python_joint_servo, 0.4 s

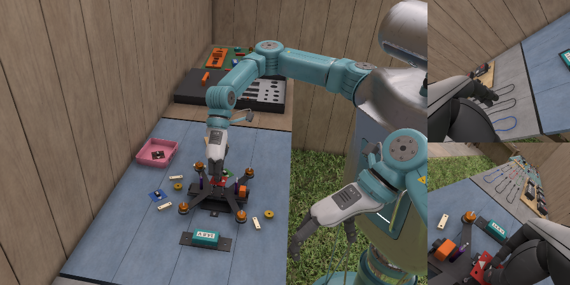R joints 103 59 -98 105 103 -48 -20, 517 -203 98, -3 2 -100, 49 87 0, 1, tips 16 35 125, 16 57 125, 6 44 65. L joints 92 50 -55 140 69 -108 78, 425 187 227, 0 0 -100, -100 0 0, 96, tips 15 12 123, 21 -106 124, 4 -106 125. Torso joints 229. Base. Camera 737 564 744, -22 -80 -55, -97 25 1
right.servo_j([1.794, 1.026, -1.715, 1.828, 1.795, -0.834, -0.351])
right.gripper.move(0.001)
right.move_thumb(0.016, 0.035, 0.125)
right.move_index(0.016, 0.057, 0.125)
right.move_middle(0.006, 0.044, 0.065)
left.servo_j([1.612, 0.878, -0.964, 2.448, 1.206, -1.893, 1.358])
left.gripper.move(0.096)
left.move_thumb(0.015, 0.012, 0.123)
left.move_index(0.021, -0.106, 0.124)
left.move_middle(0.004, -0.106, 0.125)
torso.move(0.229)
base.move(0.000, 0.000, 0.000)

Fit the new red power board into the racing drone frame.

right.servo_j([1.783, 1.025, -1.719, 1.830, 1.779, -0.821, -0.339])
right.gripper.move(0.000)
right.move_thumb(0.017, 0.042, 0.123)
right.move_index(0.016, 0.051, 0.124)
right.move_middle(0.006, 0.044, 0.064)
